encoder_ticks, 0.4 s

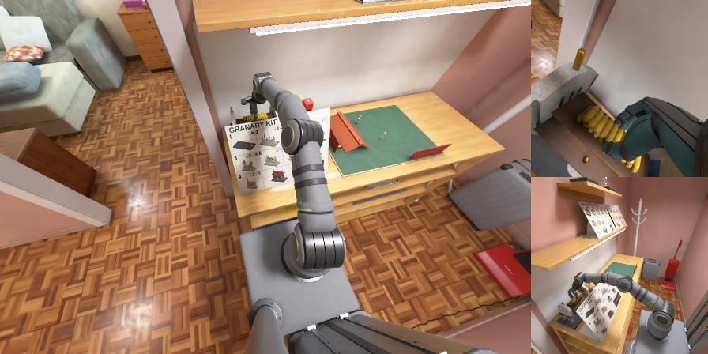R joints 11 59 24 45 -20 49 5, 689 13 157, -13 6 -99, 99 3 -13, 27, tips 12 19 105, 18 58 105, 4 58 105. Torso joints 578. Base. Head -15 58. Camera 7 141 715, 51 -14 -85, -26 -97 0
2176,2724,2323,2558,1817,2609,2109,27,12,19,105,18,58,105,4,58,105,578,0,0,2048,1878,2707

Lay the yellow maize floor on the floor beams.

2178,2749,2313,2591,1813,2551,2113,12,13,31,102,18,49,103,4,54,103,578,0,0,2048,1878,2707
